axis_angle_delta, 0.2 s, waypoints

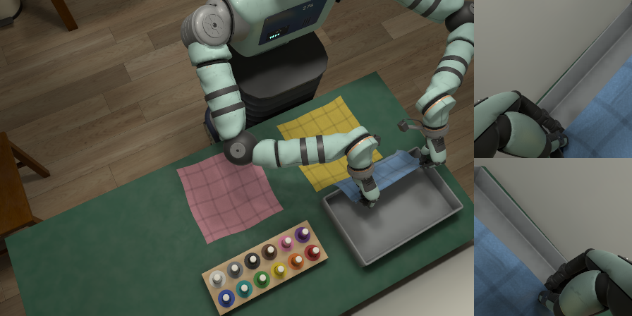R 579 -7 113, -1 -1 -100, 100 4 -1, 0, tips 17 39 101, 18 49 105, 7 48 105. L 570 207 112, 0 0 -100, -100 -4 0, 0, tips 16 -39 103, 18 -47 107, 4 -29 98. Base. Camera 684 -459 1152, -32 17 -93, 44 90 1

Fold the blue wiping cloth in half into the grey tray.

right position: 2.8 0.2 -2.0; rotation: 0.32 -0.27 -0.91 1.9; thumb: 0.1 2.7 -1.8; index: -0.2 -2.5 -1.3; middle: -0.2 -1.2 -0.6
left position: 2.7 0.2 -2.0; rotation: 0.23 0.07 -0.97 1.0; thumb: 0.3 -3.3 -2.3; index: -0.4 3.0 -1.8; middle: 0.0 0.0 0.0
base: 0.0 0.0 0.0
